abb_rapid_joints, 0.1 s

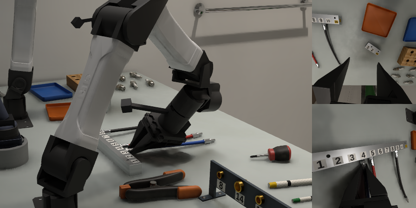R joints 27 30 101 59 55 12, 277 -71 819, -39 44 -81, -9 85 51, 10. L joints 12 7 89 84 91 10, 311 242 955, 0 2 -100, 4 100 2, 75. Camera -97 -1124 1278, 36 88 -30, 93 -37 2
T_ROB_R: MoveAbsJ [27.0,30.3,101.0,59.0,55.0,12.3], vmax, fine, tool0;
T_ROB_R: g_MoveTo 10.2;
T_ROB_L: MoveAbsJ [11.9,7.1,89.3,83.9,90.9,9.8], vmax, fine, tool0;
T_ROB_L: g_MoveTo 75.0;

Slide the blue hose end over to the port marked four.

T_ROB_R: MoveAbsJ [34.6,32.5,92.0,67.9,73.3,25.1], vmax, fine, tool0;
T_ROB_R: g_MoveTo 0.2;
